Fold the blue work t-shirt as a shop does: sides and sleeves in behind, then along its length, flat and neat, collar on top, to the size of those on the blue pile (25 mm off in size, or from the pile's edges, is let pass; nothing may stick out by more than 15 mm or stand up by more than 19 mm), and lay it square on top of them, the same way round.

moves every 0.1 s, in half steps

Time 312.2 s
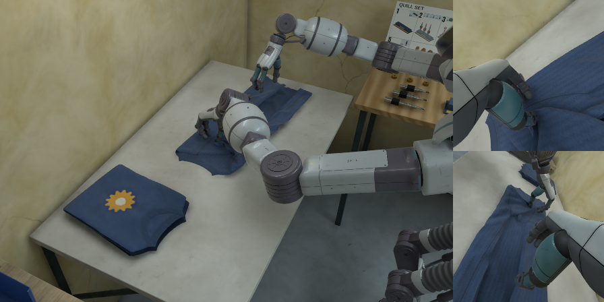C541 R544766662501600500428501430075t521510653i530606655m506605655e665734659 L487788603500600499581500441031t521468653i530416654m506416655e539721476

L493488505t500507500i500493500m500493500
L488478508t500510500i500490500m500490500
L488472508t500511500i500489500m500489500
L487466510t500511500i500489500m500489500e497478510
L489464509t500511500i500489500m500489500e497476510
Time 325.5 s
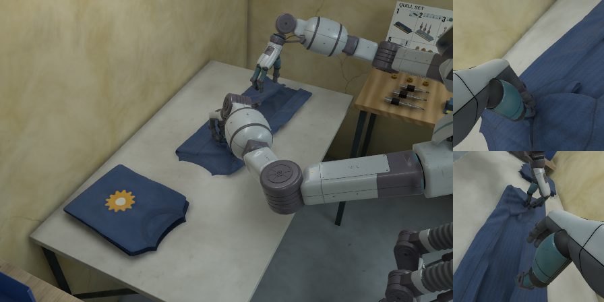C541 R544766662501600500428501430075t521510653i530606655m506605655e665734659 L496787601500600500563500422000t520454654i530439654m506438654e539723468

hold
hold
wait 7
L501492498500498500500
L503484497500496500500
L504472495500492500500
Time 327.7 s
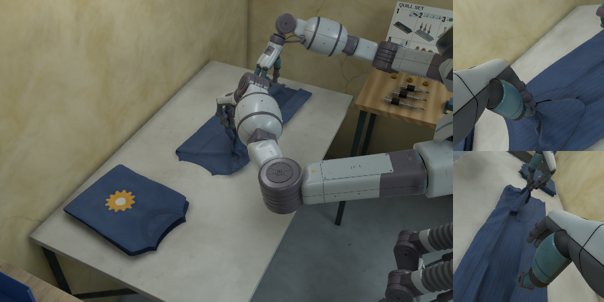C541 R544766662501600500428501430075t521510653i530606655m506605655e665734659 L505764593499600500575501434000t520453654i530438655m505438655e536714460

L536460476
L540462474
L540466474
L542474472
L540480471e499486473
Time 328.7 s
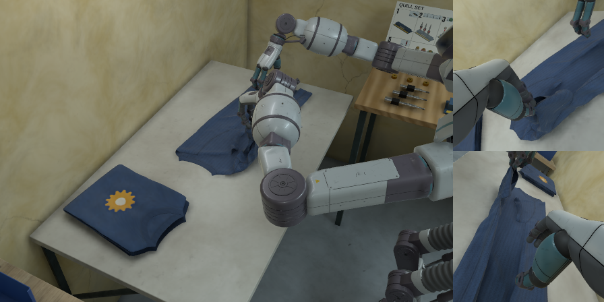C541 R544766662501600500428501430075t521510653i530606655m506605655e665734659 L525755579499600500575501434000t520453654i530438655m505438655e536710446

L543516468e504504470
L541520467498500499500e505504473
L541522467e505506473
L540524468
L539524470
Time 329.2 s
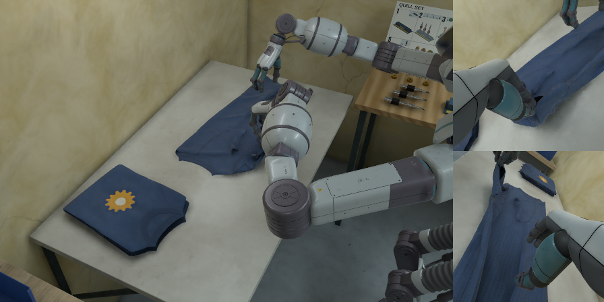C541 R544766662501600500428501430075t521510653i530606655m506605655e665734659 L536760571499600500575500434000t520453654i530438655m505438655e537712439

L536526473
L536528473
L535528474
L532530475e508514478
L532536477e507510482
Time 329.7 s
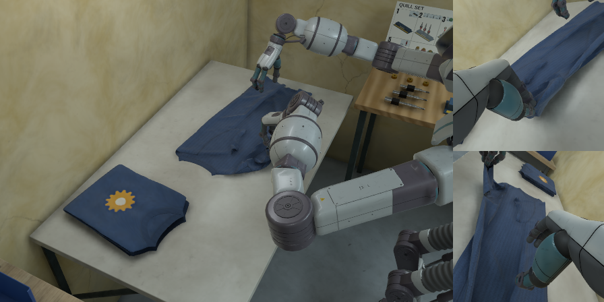C541 R544766662501600500428501430075t521510653i530606655m506605655e665734659 L544767564500600500575500434000t520453654i530438655m505438655e540717433

L529538478
L529542478
L528542476
L524540481
L520534485
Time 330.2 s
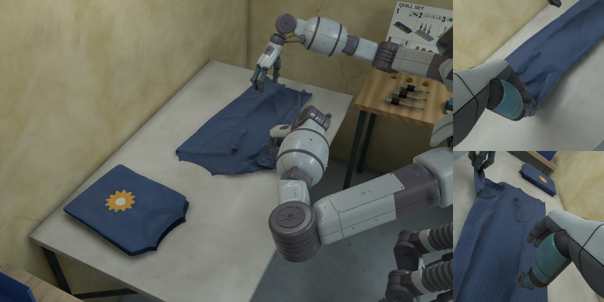C541 R544766662501600500428501430075t521510653i530606655m506605655e665734659 L551777559500600500575500434000t520453654i530438655m505438655e542722429

L515526492
L511518493
L504512495
hold
hold
hold
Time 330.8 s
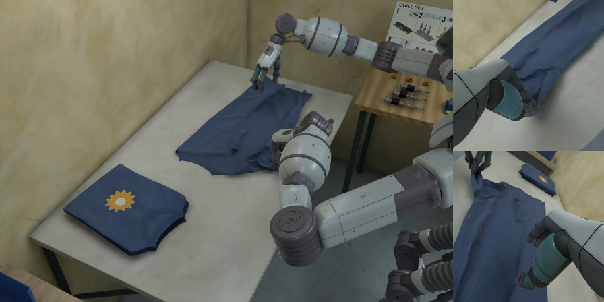C541 R544766662501600500428501430075t521510653i530606655m506605655e665734659 L553780558500600500575500434000t520453654i530438655m505438655e543724427

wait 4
L504502498
L505504497
L508508494
L511508491
L515512489
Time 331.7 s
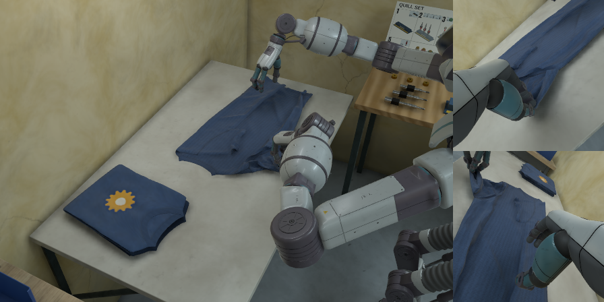C541 R544766662501600500428501430075t521510653i530606655m506605655e665734659 L554781557500600500575500434000t520453654i530438655m505438655e543725427

L516514487e503502490
L517516486
L517514486
L517516486
L516514487
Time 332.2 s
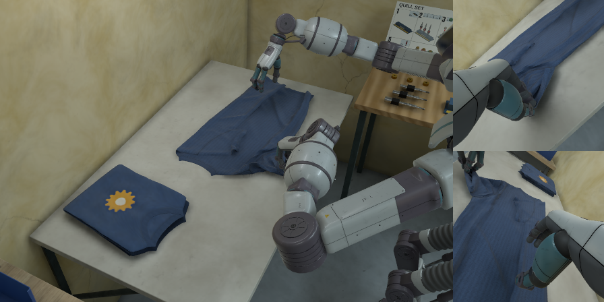C541 R544766662501600500428501430075t521510653i530606655m506605655e665734659 L558785553500600500575500434000t520453654i530438655m505438655e545727424

L515512489
L513512490
L511510491
L508506494
L503502497
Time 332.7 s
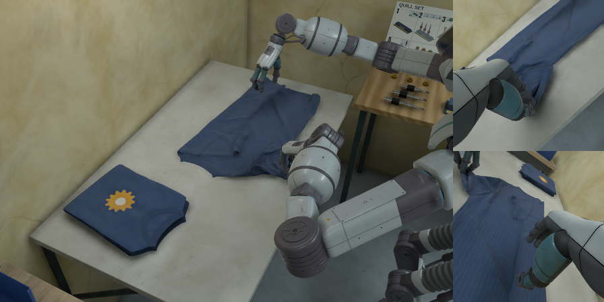C541 R544766662501600500428501430075t521510653i530606655m506605655e665734659 L561787551500600500575500434000t520453654i530438655m505438655e546729422

hold
L500500500
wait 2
L501502498t502490496i500505498m501501499
L500504497t502503499i500490502m500488501
L500504497t501520500i500478502m500480501
L500504497t501524500i500471499m500476500
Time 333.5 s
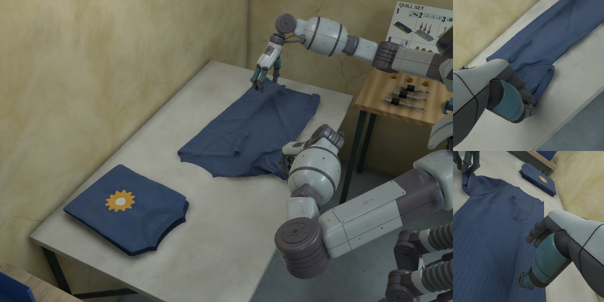C541 R544766662501600500428501430075t521510653i530606655m506605655e665734659 L562788551500600500575500434007t521456654i530430656m506428655e546729422

L501504498t500521500m500485499
L501504498t500510499i500488498m500487499
hold
hold
hold
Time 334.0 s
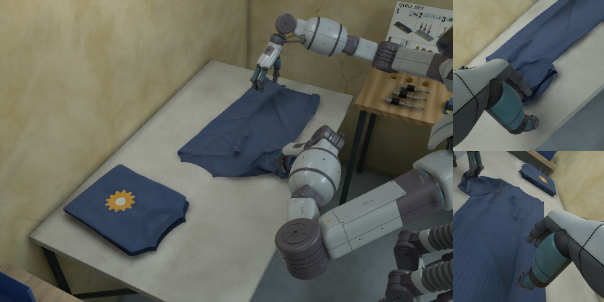C541 R544766662501600500428501430075t521510653i530606655m506605655e665734659 L562789550500600500575500434049t521477653i530407654m506407654e546729421

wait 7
L503500497
L508500494
L512500489e501496493
L514500486e501494490
L517500483
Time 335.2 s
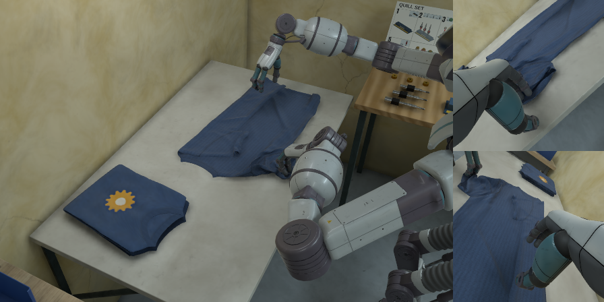C541 R544766662501600500428501430075t521510653i530606655m506605655e665734659 L564789548500600500575500434049t521477653i530407654m506407654e547729420

L522500480
L524500478
L524500478
L520496480
L514490480
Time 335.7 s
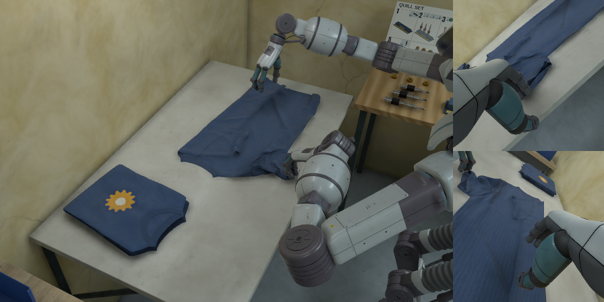C541 R544766662501600500428501430075t521510653i530606655m506605655e665734659 L569788543500600500575500434049t521477653i530407654m506407654e548729416

L506484484
L499484489
L495482491
L494480492
L492478491e498478490
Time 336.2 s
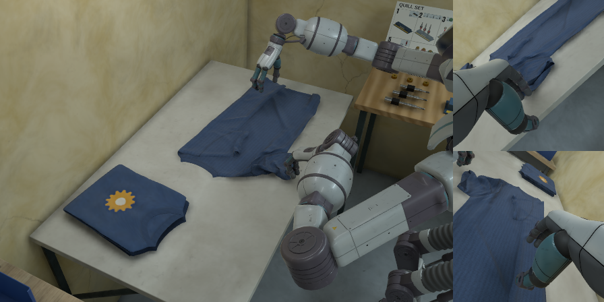C541 R544766662501600500428501430075t521510653i530606655m506605655e665734659 L569784540500600500575500434049t521477653i530407654m506407654e549727413

L492478491
L489476491
L489474491
L487470494
L487468494
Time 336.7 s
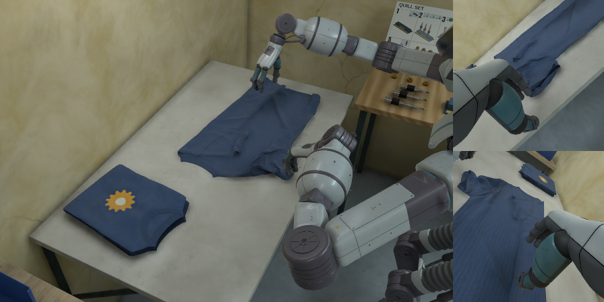C541 R544766662501600500428501430075t521510653i530606655m506605655e665734659 L567778538500600500575500434049t521477653i530407654m506407654e549722410

L483466496
L481466495
L481468495e498472493
L481470497
L486476498
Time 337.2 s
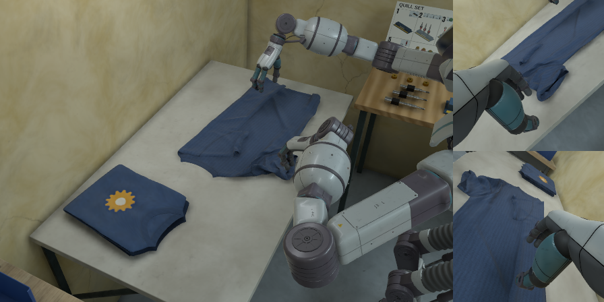C541 R544765662501600500428501430075t521510653i530606655m506605655e665734659 L562770537500600500575500434049t521477653i530407654m506407654e548716408

L489484501
L494492500
hold
hold
R492500491 L496500502500504500500t500501500i500499500m500499500
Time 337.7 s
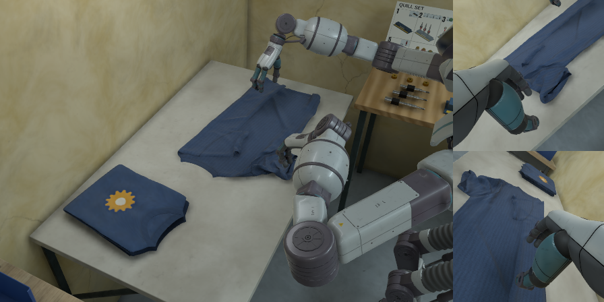C541 R544766662501600500428501431075t521510653i530606655m506605655e665734659 L561768537500600500575500434049t521477653i530407654m506407654e548715407

R484500479500498500500 L492498506500508500500t500505500i500495500m500496500
R473500464500496500500 L485498511500512500500m500495500
R466500453500494500500 L483498514500516500500t500504500
R457502443500494500500 L476496519500520500500
R452502436500494500500 L474496522500524500500
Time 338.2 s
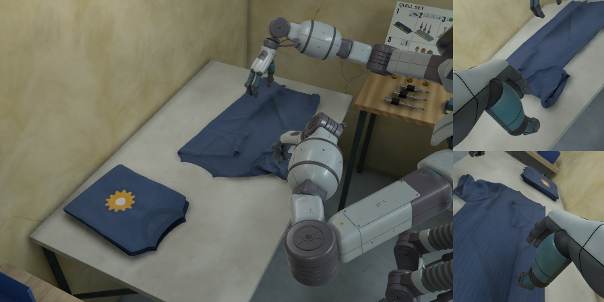C541 R536766651501600500431501428075t521510653i530606655m506605655e659735656 L557767540500600499566500425059t521481653i530403654m505402654e548714407

R450502432500492500500 L471496525500526500500
R452502433500492500500 L471498525501526498500
R452504436500492500500 L471498525503526500500e496486505
R455504439500494500500e457498477 L472498527503526500500
R458504441500494500500 L472498527502526501500
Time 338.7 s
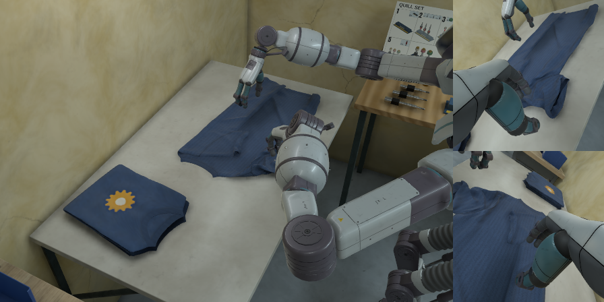C541 R524767635502600500435501424075t521510653i530606655m506605655e646736649 L550766547500600500547500412059t521482653i530403654m506402654e547711408

R460502445500492503500 L471498525500524500500
R463506445499492502500 L472500527500524500500
R463506448500492500500 L471498528501526498500
R467506452500494500500 L470498530500526500500
R469506453502494501500 L468500528502526501500
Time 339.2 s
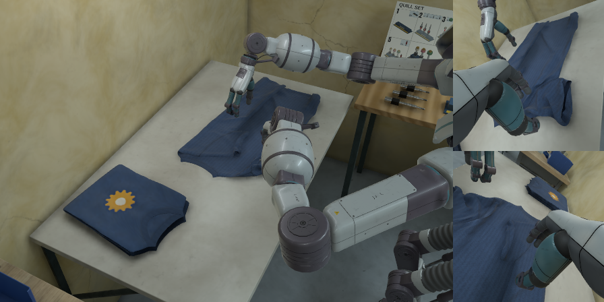C541 R515768622501600500440501420075t521510653i530606655m506605655e636736643 L542766554500600499526499404059t521482653i530403654m506402654e544709413

R472508456500496500500 L470502530502528501500
R472508456500496500500 L469504531501528498500
R472510456500496500500 L466506534500528500500
R472514458 L465510536500528500500e485498542
R472516461500496500500 L465514536500530500500
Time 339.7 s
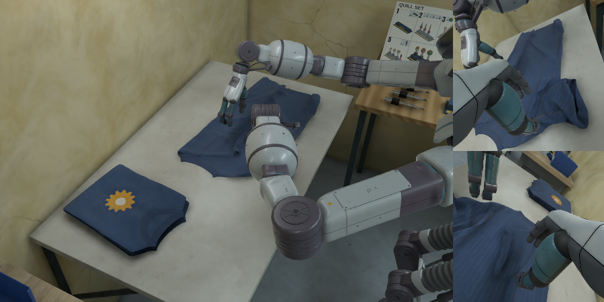C541 R508771611502600500443501418075t521510653i530606655m506605655e628737636 L534768562500600500501500400059t521482653i530403654m506402654e541709422

R476516464e480500480 L465514536500530500500
R478518464499496502500e481500482 L467520533500530500500
R480522468 L469520531502528501500
R483524470500496500500 L473524529502528501500
R485528474500496500500 L475526526500528500500
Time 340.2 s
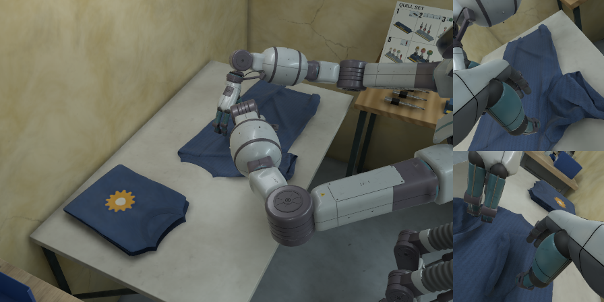C541 R503776603501600500446501416075t521510653i530606655m506605655e623737631 L527773570500600500476500403059t521482653i530403654m506402654e539713434

R488530480 L479532522500526500500
R491534482500498500500 L483534520499522502500
R493540489 L488544514
R495544493 L492548509e501518517
R498538496 L496546505500500500500e502514507
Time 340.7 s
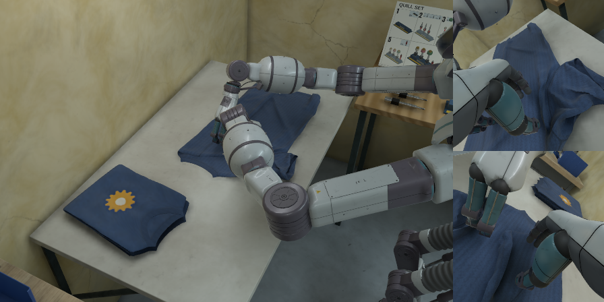C541 R501785600502600500447501415075t521510653i530606655m506605655e621741627 L523783574500600500464500407059t521482653i530403654m506402654e538719442

R500528497 L497532503
R500514500 L497518500
R500506500
L500500500
hold
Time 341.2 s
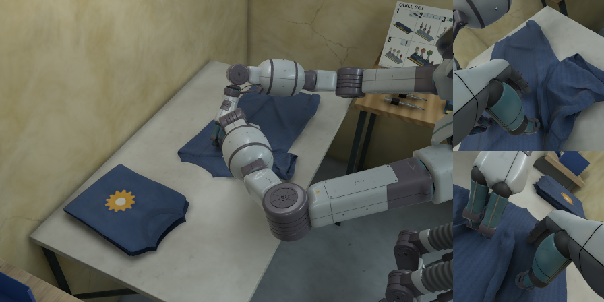C541 R501788600501600500447501415075t521510653i530606655m506605655e621742626 L523786574500600500464500407059t521482653i530403654m506402654e539720443

hold
R500502500
R500506500
R500508500
R500508500
R500508500
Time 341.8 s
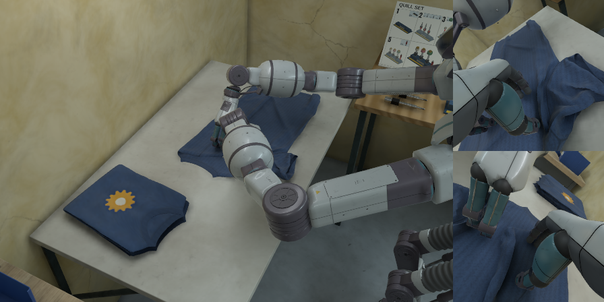C541 R501789600501600500447501415075t521510653i530606655m506605655e621743626 L523786574500600500464500407059t521482653i530403654m506402654e539720443

R500508500
R500510500
R500510500
R501510498
R500510500
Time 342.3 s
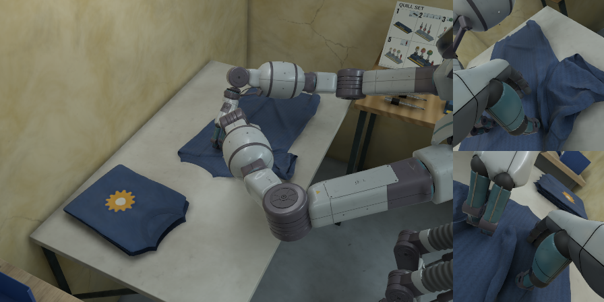C541 R501791599501600500447500415075t521510653i530606655m506605654e622744625 L523786574500600500464500407059t521482653i530403654m506402654e539720443

Rm500501500
Rt500501500i500499500
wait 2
L500506500
R502510501m500502501 L501510498
L501514498
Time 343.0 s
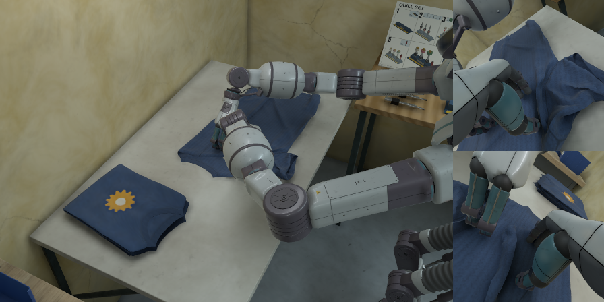C541 R501791599501600500447500415075t521510653i530605655m506605654e622744625 L523787574500600500464500407059t521482653i530403654m506402654e539721443

L501514498
Rt500501499 L503514500
L503514500
hold
R500510500t500501500m500502501
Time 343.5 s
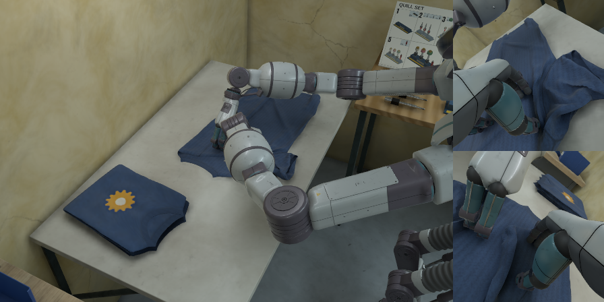C541 R501791600501600499447500415074t521510653i530605655m506605654e622744625 L524790574500600500464500407059t521482653i530403654m506402654e539722443

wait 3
R500512500
Rt499501501m500503501 L497502500
hold
hold
Rt500501500
hold
hold
L500502500t500503500i500497500m500498500
L503504500t500507500i500493500m500494500
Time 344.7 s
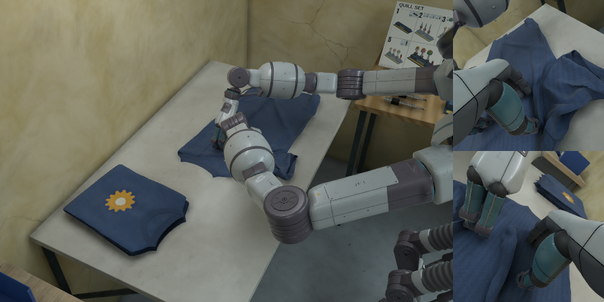C541 R501791599501600500447500415074t521511653i530605655m506605654e622744625 L524790574500600500464500407061t521483653i530401654m505401654e539722443

Rm500504501 L508504496t500510500i500490500m500491500
L512506495t500510500i500490500m500490500
L516504493
L521506491
R500510500i499500500 L523504491
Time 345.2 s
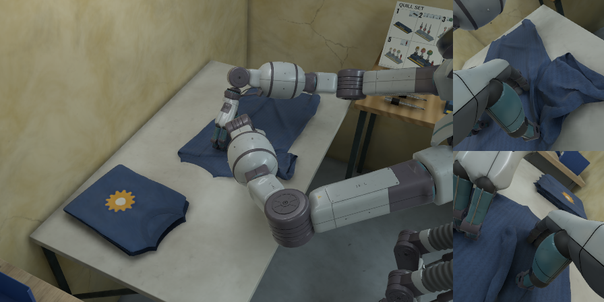C541 R501791599500600500447500415074t521511653i530605655m506605655e622744625 L528791572500600500464500407083t521494653i530390654m505390654e540723440

Ri499500500 L525506489
R500512500i500501500 L525504489
Ri501500500 L525506489
L527506489t501501500m501500500
Rt499500500 L526504491
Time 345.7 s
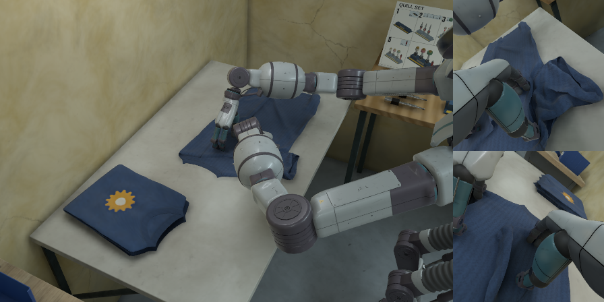C541 R501791599500600499447500415074t522511653i530605655m506606655e622744625 L535792569500600500464500407084t521494653i530390654m505389654e541723436

L526504491
Rt499500500 L526504491
Ri499500500m500502500 L527504489
Rt499499500 L529504488m502500500
R499510502 L529504488t502500500
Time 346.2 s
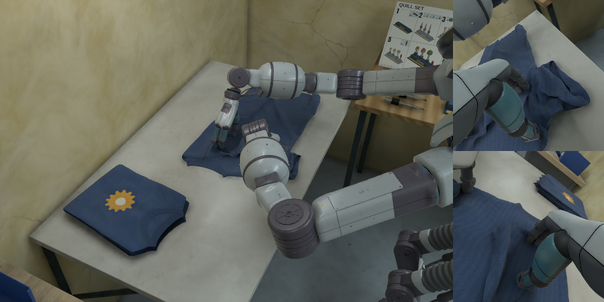C541 R501791599501600499447500415074t522511653i530605655m506606654e622744625 L541791567499600500465500406084t520494653i529390654m506389654e541723433

L527506489i501500501
L527506489
R500512503 L530506489t503501500i502500501m499500500
R500510503m499501501 L532506487
Rt499499499 L530506489i503501500
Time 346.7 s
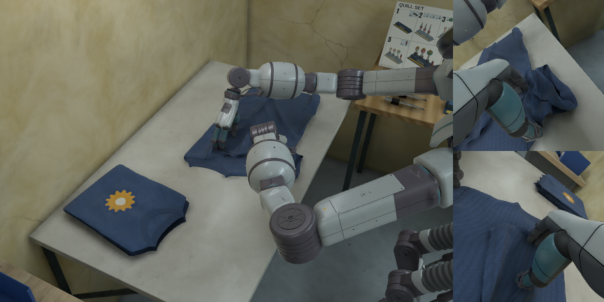C541 R501791599501600499447500415075t522511653i530605655m506606654e622744625 L547791564499600501465500406085t523495653i528388655m506389654e542724429

L530506489t500501500i504501500
L530506489t499500500i504501500
Rt498499500i500501500 L530506489i504501500
Rm498501501 L530506489i504501500m500501500
L532504490i505501500
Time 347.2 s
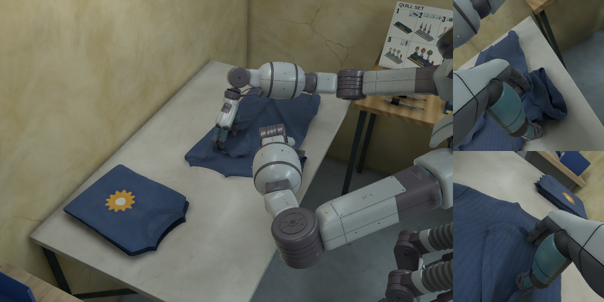C541 R501791599501600499447500415076t521510653i530605655m506606655e622744625 L554791562499600501465500406085t522495653i531390655m505390654e543724426

L527504489i502501500
Rt499500500 L529506490
L526504491
R499512502t500501500i501501500 L528504492i500499500
Rt500501501 L526504491i500499500m500499500
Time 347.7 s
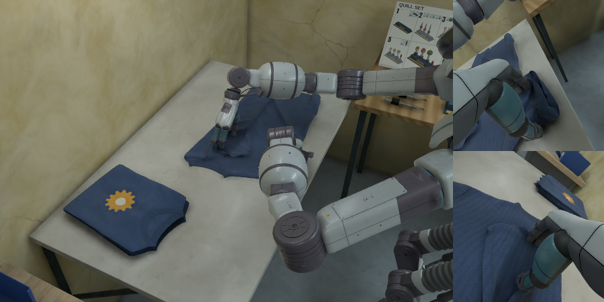C541 R501791599501600499447500415076t520510653i530605655m506605655e622744625 L561791559500600500465500406084t522495653i531390655m506390654e544725423

L526504491i499499500m500499501
L526504491
Rt501501500 L527504489
L529506490m501500500
Rt501502500i500498500m500499500 L526506491
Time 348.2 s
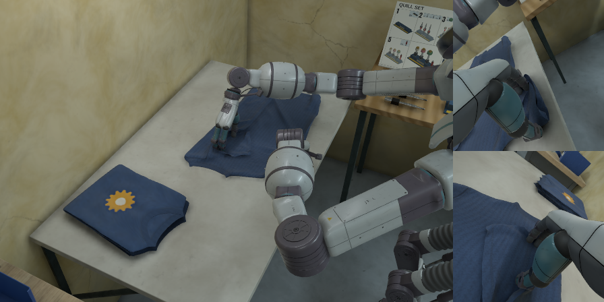C541 R501791599501600499447500415075t521510653i530606655m506605655e622744625 L567791557499600501465501406085t522495653i529389654m505389655e545726421

Rt501505500i500495500m500497500 L525504492
Rt500505500 L519504493
L515504494
Rm499498500 L510504498m501501500
Rt500502500 Lm502501500
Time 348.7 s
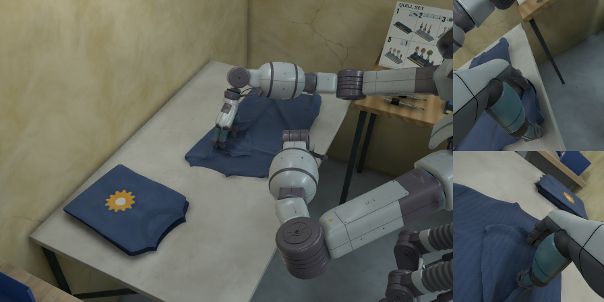C541 R501791599501600500447500415068t522513653i530602654m506601654e622744625 L571791556499600501465500406085t522495653i530389655m505389654e546726420

Rt500501500
L501504498
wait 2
L500498500m503500500
L500492500
L500488500i500501500
L497486503i499500500m499500500
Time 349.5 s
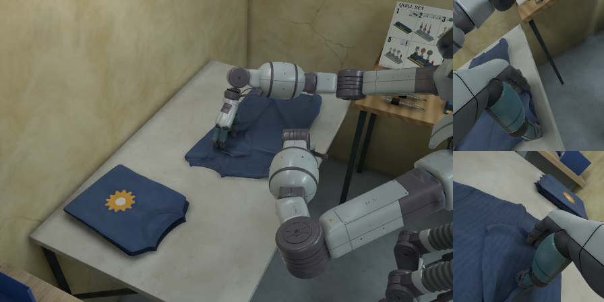C541 R501791599501600500447500415068t522513653i530601654m506601654e622744625 L571790555500600500464500407085t522495653i531390655m508390654e546725420

Rt499500500 L496484502498502499500
L496484502m498500500
L496486502
L499488502
L499492502
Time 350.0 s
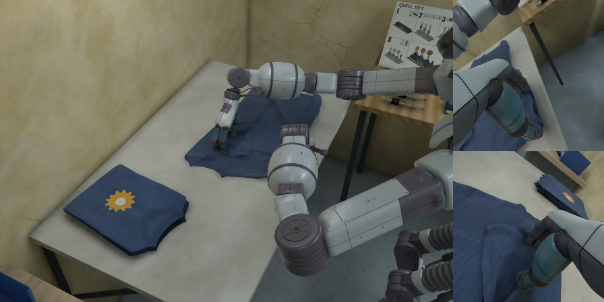C541 R501791599501600500447500415068t522513653i530601654m506601654e622744625 L571786555500600499464500407085t522495653i530389655m506390654e545724420

hold
hold
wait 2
R500502503 L495494496500498500500t499496500i500504500m500504500
R500490503502500501500 L492486494500494500500t499492500i500507500m500507500
R500474503 L488474490500490500500t499489500i500510500m500510500
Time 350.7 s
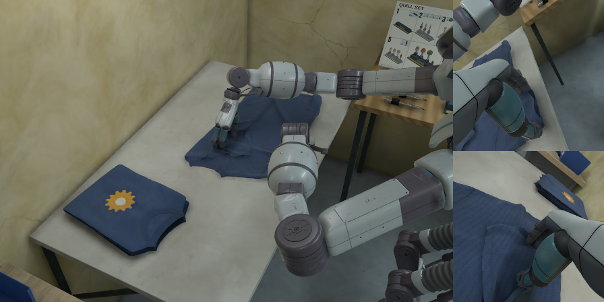C541 R501791599501600500447500415068t521513653i530601654m506601654e622744625 L570784555500600499465500406078t521492653i530393655m506393654e545723419

R500458503 L489466485500486500500t500488500i500511500m500511500
R502446504 L485460480500480500500t500489500i500511500m500511500
R502442504500502500500i500503500m500503500 L484460476500478500500t500490500i500511500m500511500e507474467
R502446507500504500500t500497500i500505500m500505500 L479464475500478500500t500491500i500510500m500506500e507474467
R504452511500508500500 L480470478500478500500t500493500i500505500m500505500e507478470
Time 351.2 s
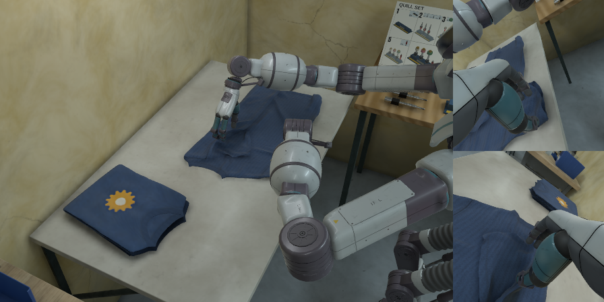C541 R501778600500600500446500416070t521513653i530603655m505603654e622739628 L566775550500600500481500402046t521476653i530410655m506409654e546718412

R507458519500510500500t500498500 L478476476500478500500t500498500i500503500m500504500
R509454526500510500500 L478474476500478500500t500498500
R513456534500510500500 L479474475500478500500i500503500m500501500
R515460538500510500500 L481476476500478500500t500499500i500501500m500501500
R517464548500510500500 L479478475500480500500t500499500i500501500
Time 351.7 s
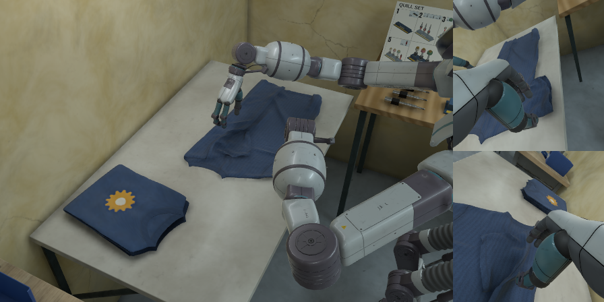C541 R504767607500600501439501421074t521511653i530605655m505606654e625736634 L561768544500600500500500400038t521472653i530414655m506413654e549714404

R519466552500510500500e524480531 L479480475500480500500i500499500
R522468561500510500500 L477484475500478500500
R524470565500510500500 L478484476500478500500
R526474572498510499500 L478488474500478500500
R528478576500510500500 L477488475500480500500
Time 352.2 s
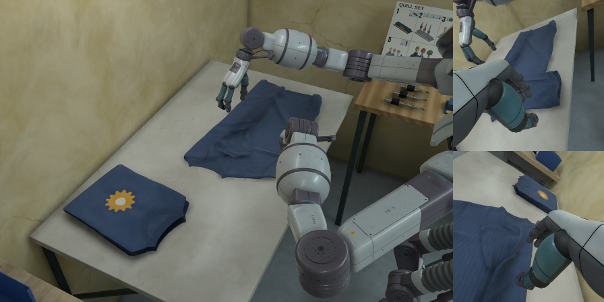C541 R509760621500600501433500426074t521511653i530605655m505606654e632732641 L556764539501600500517500401038t521471653i530413655m506413654e553711397

R526484572500508500500 L478494476500482500500
R524488562500506500500 L483496480500484500500
R518492547500506500500 L489498485500488500500
R513496534 L491500489499492502500
R507500519 L494500495
